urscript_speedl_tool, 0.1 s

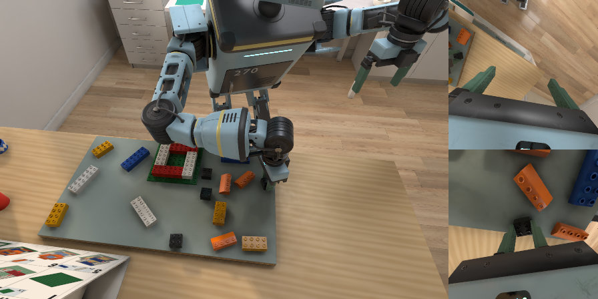R 131 646 400, 0 100 0, -26 0 96, 30. L 412 404 559, 0 100 0, 97 0 24, 110. Base. Camera 683, 0 77 63, 100 0 0

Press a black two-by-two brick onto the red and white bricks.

speedl(in_tool([0.018, 0.014, -0.119, 0.00, 0.00, 0.00]), a=5) # right
rq_move(208) # right
speedl(in_tool([0.000, 0.000, 0.000, 0.00, 0.00, 0.00]), a=5) # left
rq_move(0) # left
set_base([0.000, 0.000, 0.00])
